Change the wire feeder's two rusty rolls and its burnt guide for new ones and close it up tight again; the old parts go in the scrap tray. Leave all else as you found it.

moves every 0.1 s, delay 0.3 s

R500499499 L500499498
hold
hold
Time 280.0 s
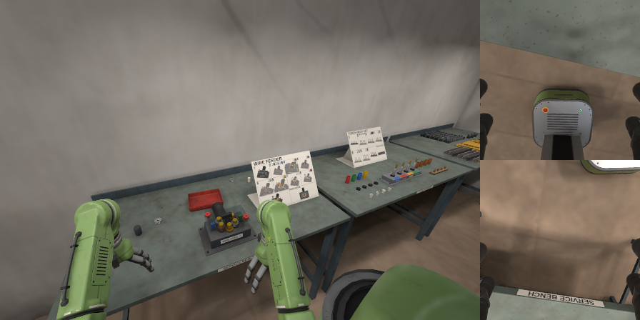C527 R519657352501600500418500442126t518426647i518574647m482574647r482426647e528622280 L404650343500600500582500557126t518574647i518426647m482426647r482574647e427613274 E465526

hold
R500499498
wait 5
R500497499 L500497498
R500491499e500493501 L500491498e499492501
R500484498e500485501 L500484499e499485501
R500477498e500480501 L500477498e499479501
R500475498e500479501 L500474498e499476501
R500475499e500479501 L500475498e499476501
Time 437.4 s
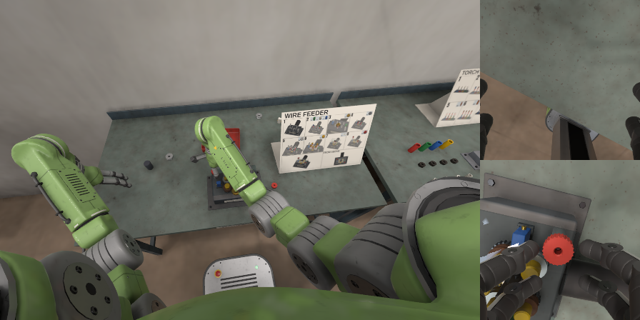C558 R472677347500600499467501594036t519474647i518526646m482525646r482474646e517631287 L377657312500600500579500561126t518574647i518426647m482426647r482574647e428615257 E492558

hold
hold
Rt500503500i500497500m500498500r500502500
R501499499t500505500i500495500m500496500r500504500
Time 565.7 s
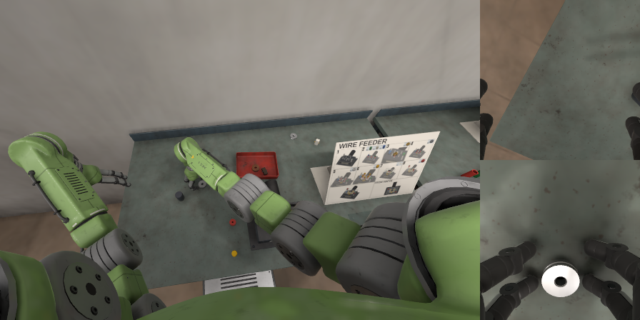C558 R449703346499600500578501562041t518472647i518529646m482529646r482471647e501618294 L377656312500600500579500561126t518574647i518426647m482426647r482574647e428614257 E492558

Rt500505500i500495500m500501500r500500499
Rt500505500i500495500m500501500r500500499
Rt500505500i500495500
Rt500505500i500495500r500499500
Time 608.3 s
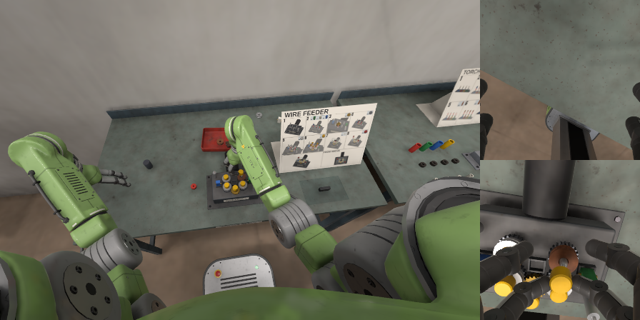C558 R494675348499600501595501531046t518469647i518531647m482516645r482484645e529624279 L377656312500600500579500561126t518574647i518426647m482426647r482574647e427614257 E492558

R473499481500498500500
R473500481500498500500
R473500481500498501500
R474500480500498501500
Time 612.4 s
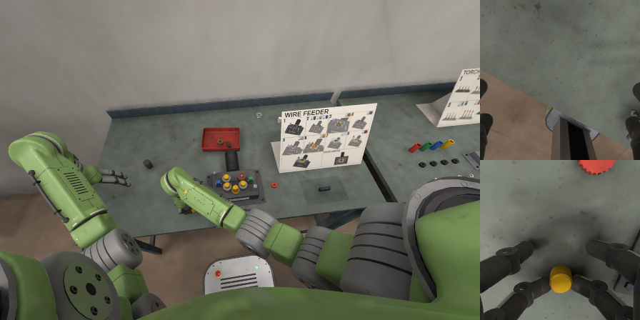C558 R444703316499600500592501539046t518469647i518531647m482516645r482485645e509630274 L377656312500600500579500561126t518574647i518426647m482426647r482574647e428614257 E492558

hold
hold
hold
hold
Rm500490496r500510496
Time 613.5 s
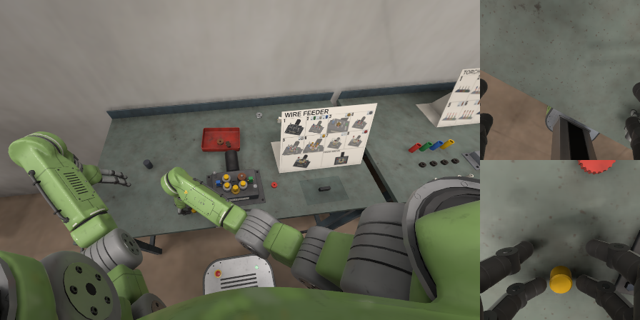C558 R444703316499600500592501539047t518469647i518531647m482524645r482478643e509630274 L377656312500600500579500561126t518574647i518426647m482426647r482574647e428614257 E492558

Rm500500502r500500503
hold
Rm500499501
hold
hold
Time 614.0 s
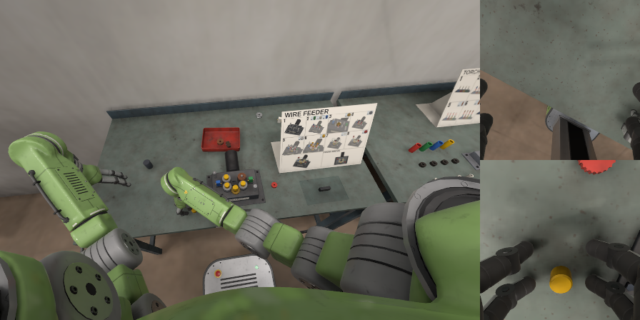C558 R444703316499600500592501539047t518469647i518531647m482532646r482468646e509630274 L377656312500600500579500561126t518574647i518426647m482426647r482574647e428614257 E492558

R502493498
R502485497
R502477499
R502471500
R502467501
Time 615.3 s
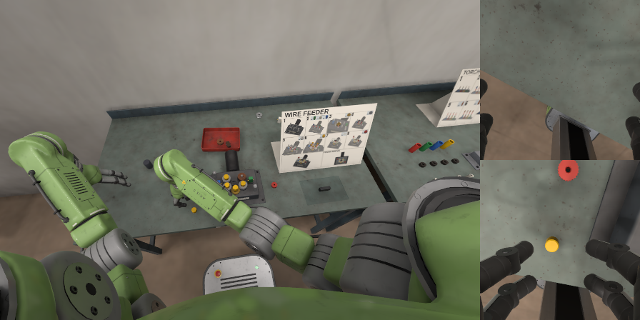C558 R448678318499600501593501537047t518469647i518531647m482531647r482469647e512625274 L377656312500600500579500561126t518574647i518426647m482426647r482574647e428614257 E492558

R529497518
R529500518
R528499518
R527500518
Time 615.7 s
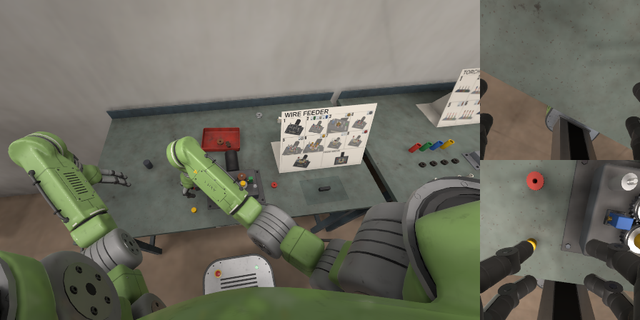C558 R458672324499600501595501531047t518469647i518531647m482531647r482469647e517624275 L377656312500600500579500561126t518574647i518426647m482426647r482574647e428614257 E492558

R527500518
R527500518
R527500518
R527500519
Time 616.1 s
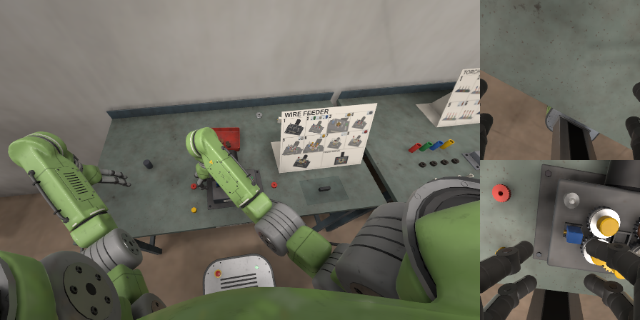C558 R470672333499600501595501531047t518469647i518531647m482531647r482469647e522624276 L377656312500600500579500561126t518574647i518426647m482426647r482574647e428614257 E492558

R527500520
R526500520500500500500
R525501518
R524508511
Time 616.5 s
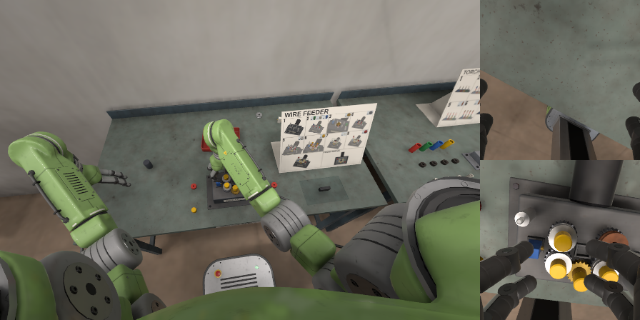C558 R481672341499600501595500531047t518469647i518531647m482531647r482469647e525623278 L377656312500600500579500561126t518574647i518426647m482426647r482574647e428614257 E492558

R522515504
R514517499
R506514498
R502508498
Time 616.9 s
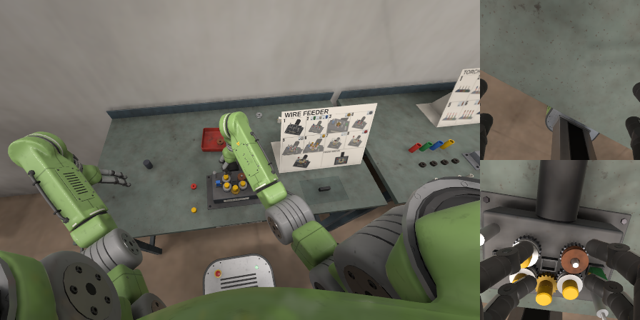C558 R492674349499600500595501531047t518469647i518531647m482531647r482469647e528623281 L377656312500600500579500561126t518574647i518426647m482426647r482574647e428614257 E492558

hold
hold
hold
R501502499
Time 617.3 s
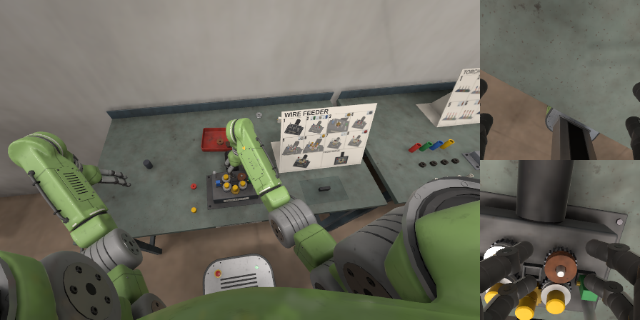C558 R495680349499600500595501531047t518469647i518531647m482531647r482469647e530626280 L377656312500600500579500561126t518574647i518426647m482426647r482574647e427614257 E492558

R501504499
R501505499
R501505499
R501505500
R501506500
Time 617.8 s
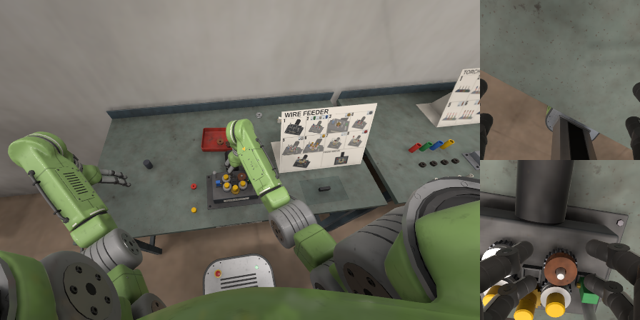C558 R495681349500600501595500531047t518469647i518531647m482531647r482469647e530626280 L377656312500600500579500561126t518574647i518426647m482426647r482574647e427614257 E492558

R501505499
R500504499
R500503499
R501504498
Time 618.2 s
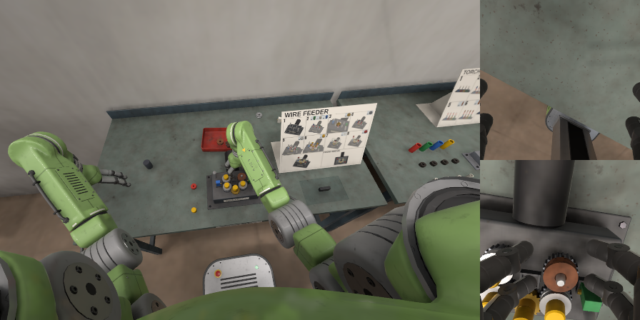C558 R495683349500600500595500531047t518469647i518531647m482531647r482469647e530627280 L377656312500600500579500561126t518574647i518426647m482426647r482574647e427614257 E492558

R502504498
R502504499
hold
hold
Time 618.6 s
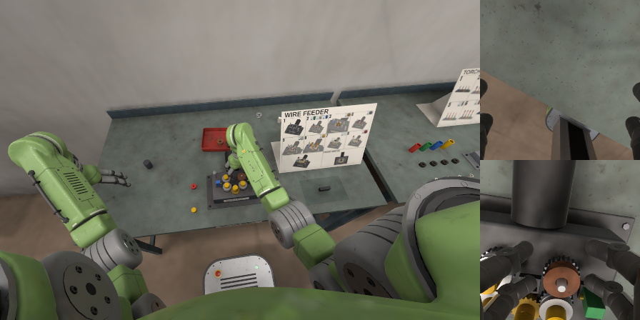C558 R495685349499600500595500531047t518469647i518531647m482531647r482469647e530628279 L377656312500600500579500561126t518574647i518426647m482426647r482574647e427614257 E492558

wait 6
R502499499
hold
hold
R501499498
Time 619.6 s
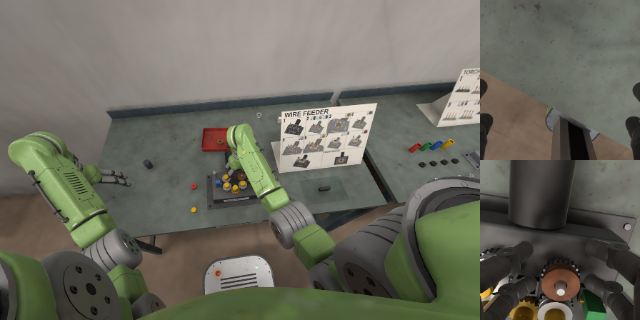C558 R496686349499600500595500531047t518469647i518531647m482531647r482469647e530628279 L377656312500600500579500561126t518574647i518426647m482426647r482574647e427614257 E492558

hold
R501499499
hold
hold
Rm500490500r500508500
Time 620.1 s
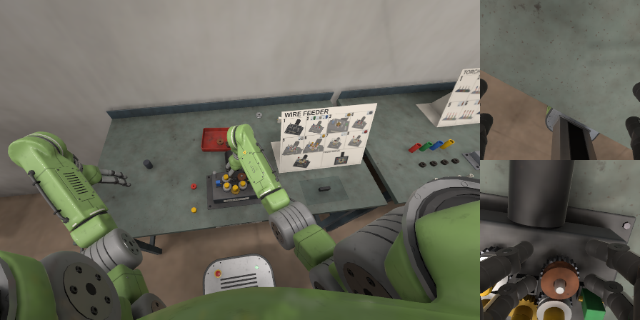C558 R496686349499600501595500531047t518469647i518531647m482531647r482469647e530628279 L377656312500600500579500561126t518574647i518426647m482426647r482574647e427614257 E492558

Rm500485499r500514500
Rm500483497r500516497
Rm500483495r500518495
Rm500480493r500520493
Rr500519494
hold
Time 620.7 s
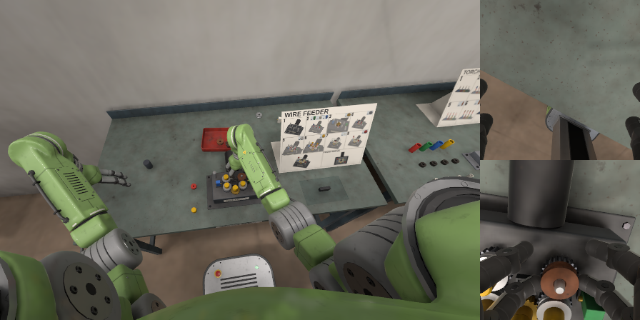C558 R496686349499600501595500531047t518469647i518531647m482523647r482476647e530628279 L377656312500600500579500561126t518574647i518426647m482426647r482574647e427614257 E492558

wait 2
R501499499
R501498499
R501497499
R501496499
R501496499
R501495498
R501495498
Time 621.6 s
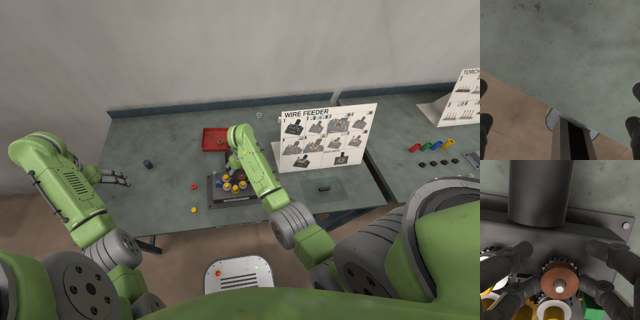C558 R496686349499600501595500531047t518469647i518531647m482523647r482476647e530628279 L377656312500600500579500561126t518574647i518426647m482426647r482574647e427614257 E492558

R501495499
R501495499
R501494499
R501494499
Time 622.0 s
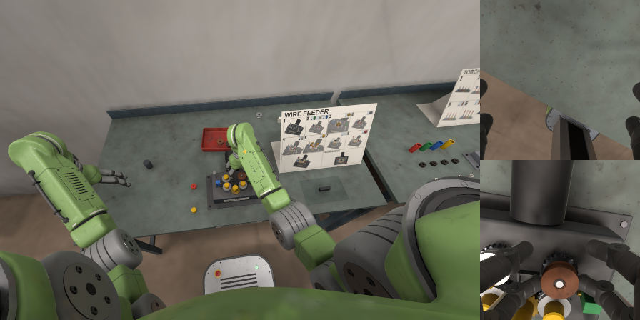C558 R496684348499600501595500531047t518469647i518531647m482523647r482476647e530627279 L377656312500600500579500561126t518574647i518426647m482426647r482574647e428614257 E492558

R500495499
R500495499
R501494499
R501494499
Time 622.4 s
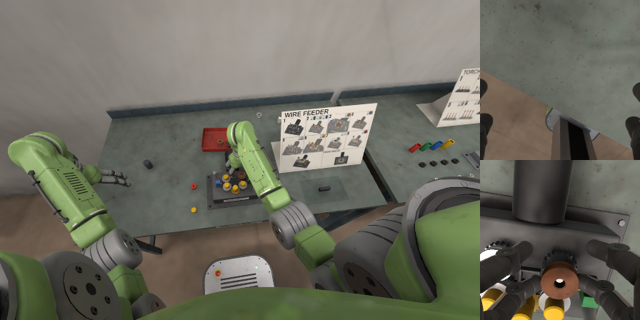C558 R496682348499600501595500531047t518469647i518531647m482523647r482476647e530627279 L377656312500600500579500561126t518574647i518426647m482426647r482574647e427614257 E492558

R501494499
R501494499
R501494500
R501494500
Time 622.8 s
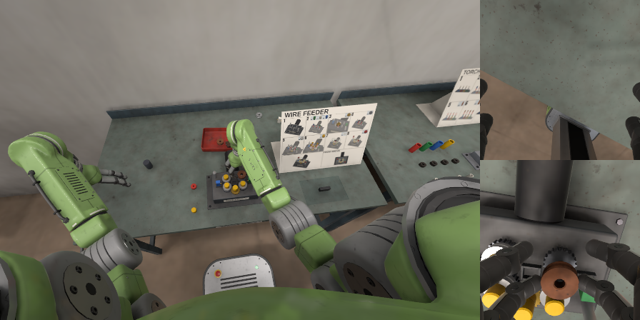C558 R496680348499600501595500531047t518469647i518531647m482523647r482476647e530626279 L377656312500600500579500561126t518574647i518426647m482426647r482574647e427614257 E492558

R501494499
R501494499
R501496499
hold
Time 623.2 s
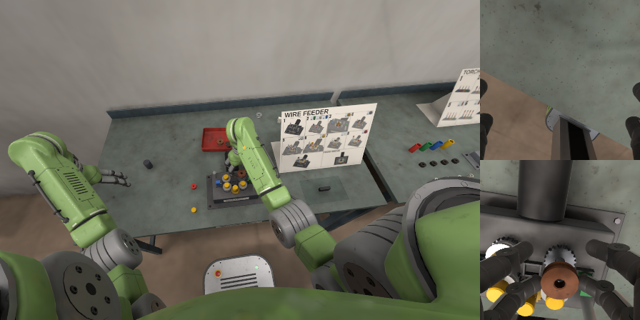C558 R496678349499600501595500531047t518469647i518531647m482523647r482476647e530625280 L377656312500600500579500561126t518574647i518426647m482426647r482574647e427614257 E492558

hold
hold
B503501500
B509502500
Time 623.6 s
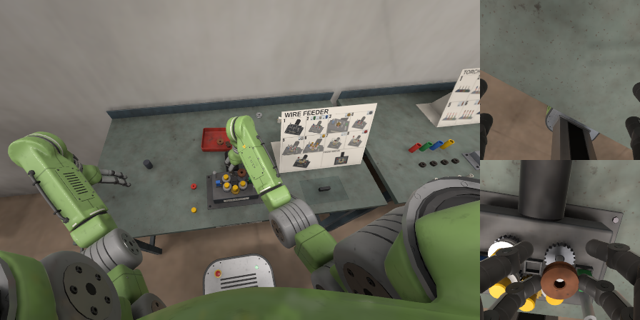C558 R496676349499600501595500531047t518469647i518531647m482523647r482476647e530625280 L377656312500600500579500561126t518574647i518426647m482426647r482574647e427614257 E492558

B518504500
B526506500
R499501503 B534508500
B541509500
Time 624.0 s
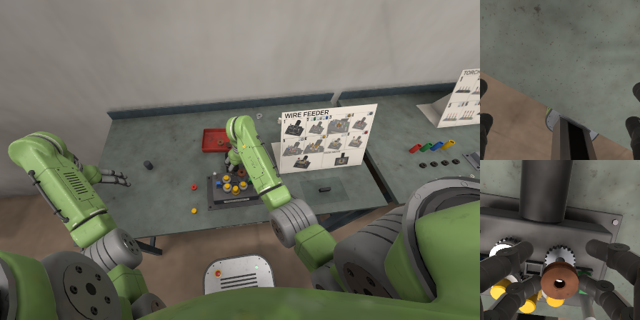C558 R495676349499600501595500531047t518469647i518531647m482523647r482476647e529625281 L377655313500600501579500561126t518574647i518426647m482426647r482574647e427614258 E492558

B546511500
B549512500
B552512500
B554512500
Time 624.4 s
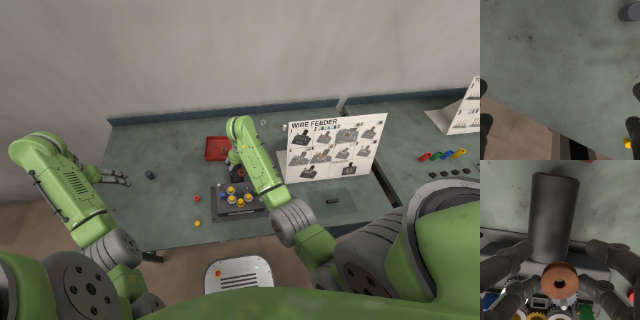C558 R496676349499600501595500531047t518469647i518531647m482523647r482476647e530625278 L377656313500600501579500561126t518574647i518426647m482426647r482574647e428614256 E492558

B554513500
B552512500
R501499499 B549511500
B545511500
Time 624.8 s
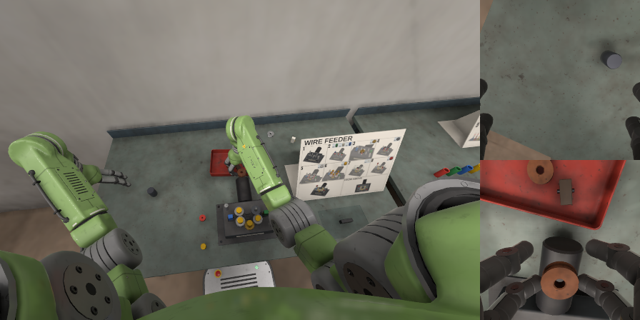C558 R496676349499600501595500531047t518469647i518531647m482523647r482476647e531625277 L377656312500600500579500561126t518574647i518426647m482426647r482574647e429614255 E492558

B540510500
B534508500
B527506500
B518504500
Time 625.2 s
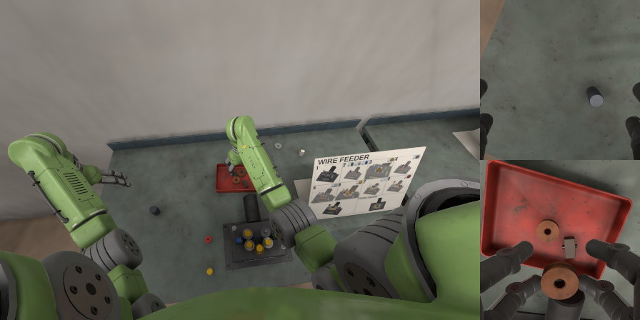C558 R496677348499600500595500531047t518469647i518531647m482523647r482476647e531624276 L377656312500600500579500561126t518574647i518426647m482426647r482574647e429614254 E492558

B509502500
hold
hold
hold
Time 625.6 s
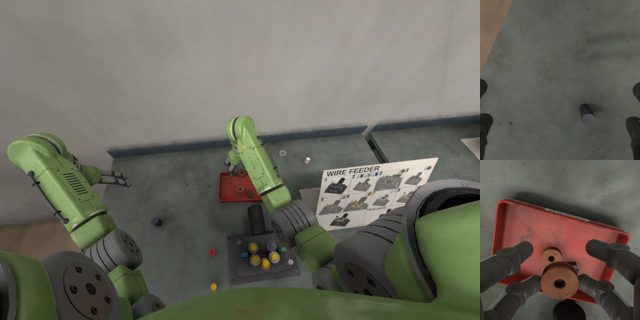C559 R496677347500600500595500531047t518469647i518531647m482523647r482476647e531624277 L378656311500600500579500561126t518574647i518426647m482426647r482574647e429614255 E492558

hold
hold
R497504501500504500500
R493507499500508500500
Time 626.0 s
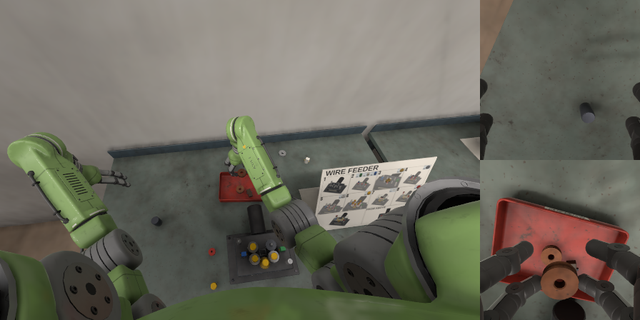C558 R496676349499600501595500531047t518469647i518531647m482523647r482476647e529625280 L377655312500600501579500561126t518574647i518426647m482426647r482574647e427614258 E492558

R489509497500512500500
R487510497500515500500
R486512496500517501500
R486514497501516501500
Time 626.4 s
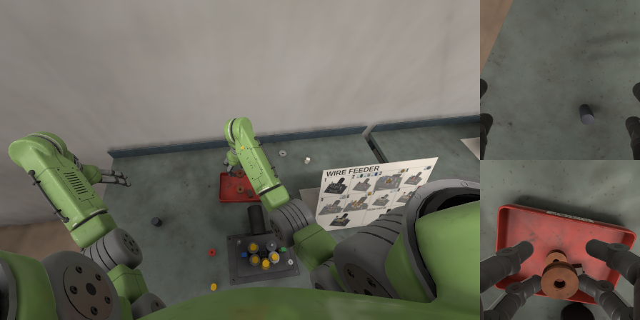C558 R494679348500600500597500523047t518469647i518531647m482523647r482476647e529625279 L377656312500600500579500561126t518574647i518426647m482426647r482574647e428614257 E492558

R490519498500511500500
R495523499500506500500
R499520500 L501499499
R502514499
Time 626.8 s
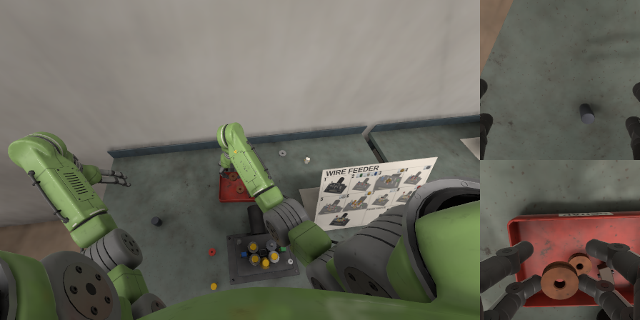C558 R487685348500600501600500500047t518469647i518531647m482523647r482476647e527628281 L377656312500600500579500561126t518574647i518426647m482426647r482574647e427614257 E492558

R503506498
R502501498
hold
hold
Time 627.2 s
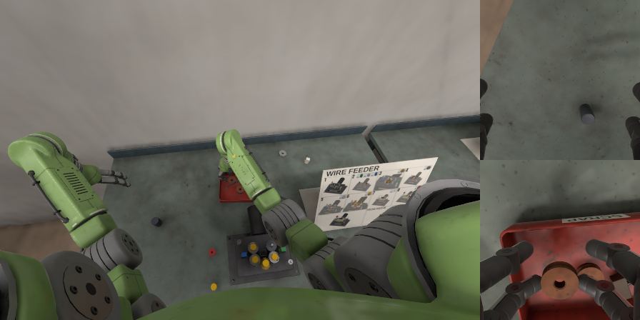C558 R487693347500600500600500497047t518469647i518531647m482523647r482476647e526630281 L377656312500600500579500561126t518574647i518426647m482426647r482574647e428614257 E492558

hold
R501501500
R501503500
R501504500
R501504500
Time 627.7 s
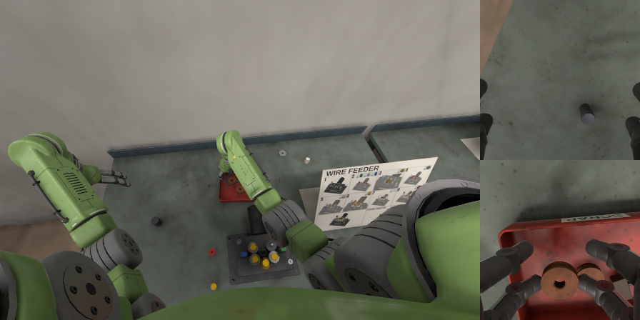C558 R487693347500600501600500497047t518469647i518531647m482523647r482476647e526630281 L377656312500600500579500561126t518574647i518426647m482426647r482574647e428614257 E492558

R501505499
R501505499
R501504499
R501504499
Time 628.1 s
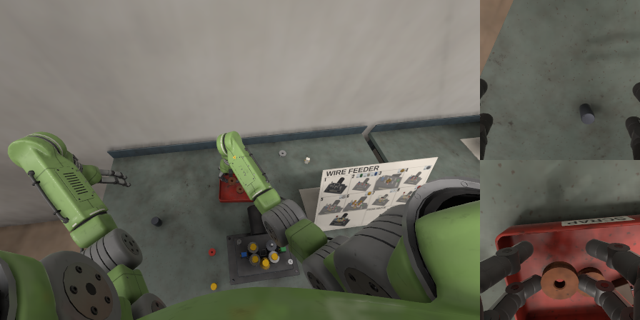C558 R487695348500600501600500497047t518469647i518531647m482523647r482476647e526631281 L377656312500600500579500561126t518574647i518426647m482426647r482574647e428614257 E492558

R501504499
R501503500
R501503500
R501504499
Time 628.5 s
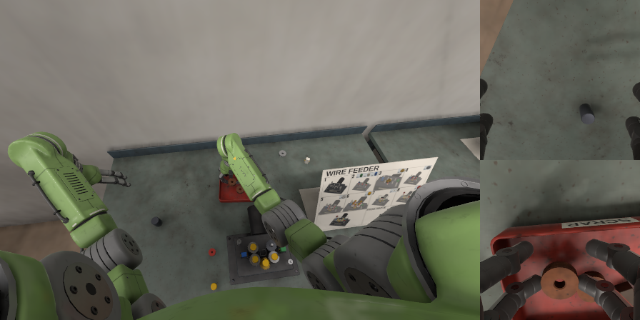C558 R487698348500600500600500497047t518469647i518531647m482523647r482476647e526631281 L377656312500600500579500561126t518574647i518426647m482426647r482574647e428614257 E492558

R501504498
R501503498
hold
R501500499
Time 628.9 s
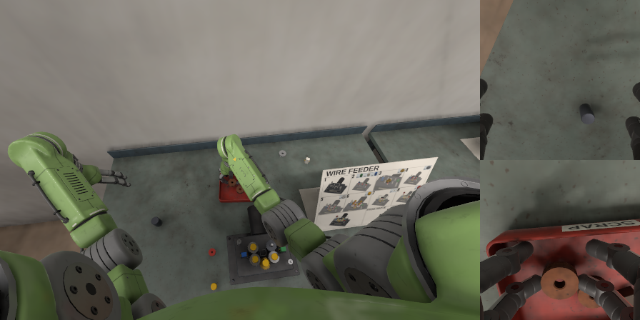C558 R487700348500600500600500497047t518469647i518531647m482523647r482476647e526631281 L377656312500600500579500561126t518574647i518426647m482426647r482574647e428614257 E492558

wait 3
Rm500508500r500492500
Rm500512500r500487500
Rm500514499r500486499
Rm500507500r500493500
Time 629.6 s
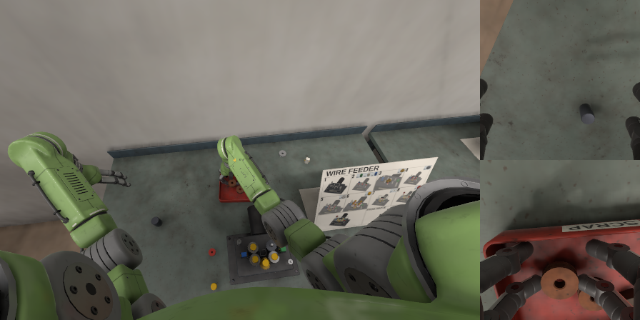C558 R487700348500600501600500497047t518469647i518531647m482523647r482476647e526632281 L377656312500600500579500561126t518574647i518426647m482426647r482574647e428614257 E492558

Rm500499500r500503500
Rm500495500r500509500
Rm500495500r500510500
Rr500504500
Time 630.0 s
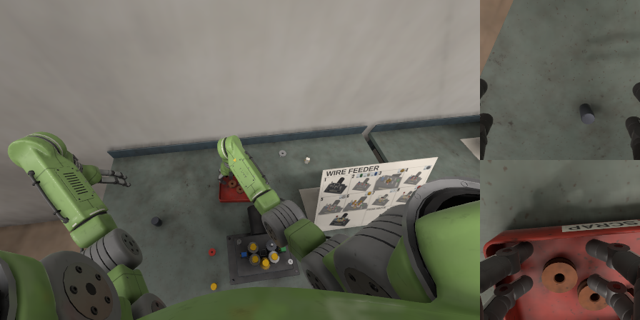C558 R487700348500600501600500497047t518469647i518531647m482535646r482465647e526632281 L377656312500600500579500561126t518574647i518426647m482426647r482574647e428614257 E492558

hold
Rr500498500
Rr500498500
hold
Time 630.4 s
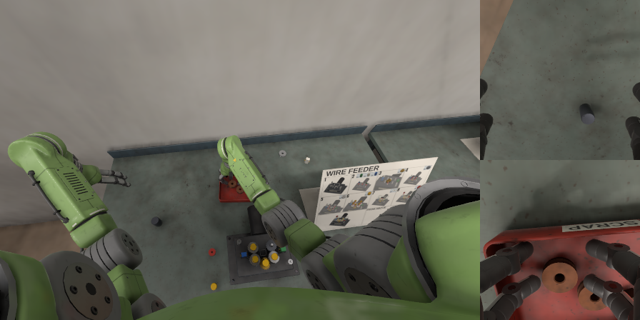C558 R487700348500600501600500497047t518469647i518531647m482530647r482473647e526632281 L377656312500600500579500561126t518574647i518426647m482426647r482574647e428614257 E492558

R501498499m500502500r500497500
R501493499
R501485499
R504476499
R507471500500501500500
R511472502500503500500
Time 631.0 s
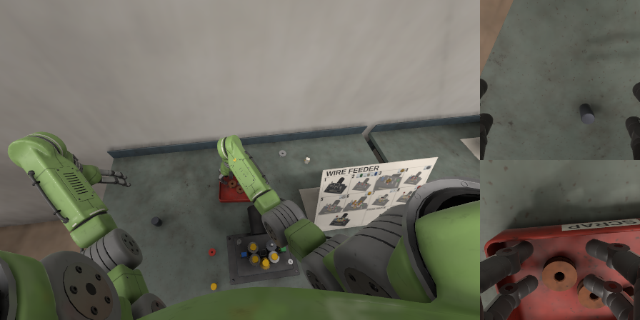C558 R487699348500600501600500497047t518469647i518531647m482531647r482470647e526632281 L377656312500600500579500561126t518574647i518426647m482426647r482574647e428614257 E492558

R515477506500505500500
R521487510499510500500
R526495513499514500500
R529499515500516500500
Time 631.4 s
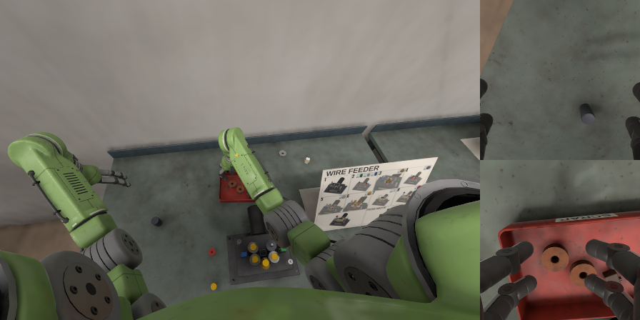C558 R489688348499600501600501495047t518469647i518531647m482532647r482469647e527629280 L377656312500600500579500561126t518574647i518426647m482426647r482574647e428614257 E492558

R530499516500516499500
R530498515500516499500
R530496514500516500500
R530495515501516500500
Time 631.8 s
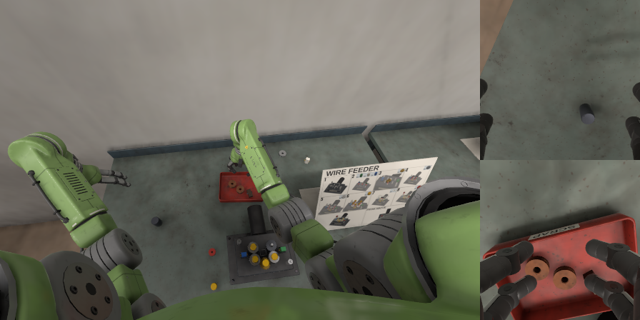C558 R499685354499600501597501476047t518469647i518531647m482532647r482469647e530628283 L377656312500600500579500561126t518574647i518426647m482426647r482574647e427614257 E492558

R530496515501516500500
R529497516500516500500
R528497516500516499500
R529498516500517499500
